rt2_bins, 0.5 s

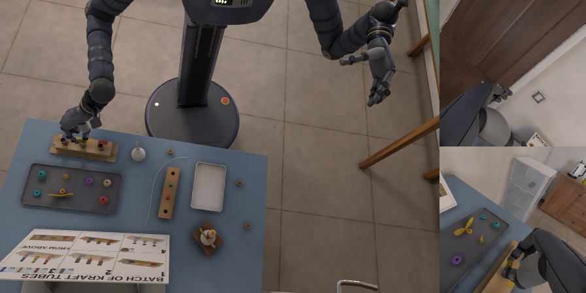R 374 -482 91, 29 3 -96, -1 -100 -3, 2, tips 15 34 125, 16 56 126, 7 45 64, -10 42 57, -22 42 52. L 457 249 535, 48 -87 -13, -87 -49 5, 96, tips 15 12 123, 21 -106 124, 4 -106 125, -13 -107 122, -28 -104 102. Camera 849 -274 1194, -35 21 -92, 14 98 17

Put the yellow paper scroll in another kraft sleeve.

0 123 128 114 128 103 128 255 128 128 128 128 128 128 128 128 128 128 128 128 128 128 128 128 128 128 128 128 128 0 128 128 128 128 128 128 128 128 128 128 128 128 128 128 128
